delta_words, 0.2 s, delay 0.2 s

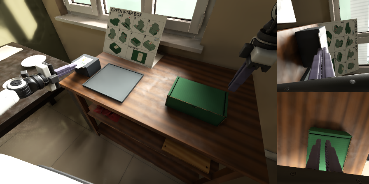R 366 333 341, 0 100 0, -48 0 -87, 12. L -356 398 568, 47 18 87, 9 -98 16, 0. Base. Head 17 47. Camera 479, 0 73 68, 100 0 0

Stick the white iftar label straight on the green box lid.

R away 1 tipaway 0 L left 1 up 9 near 2 tipnear 1 B500500500
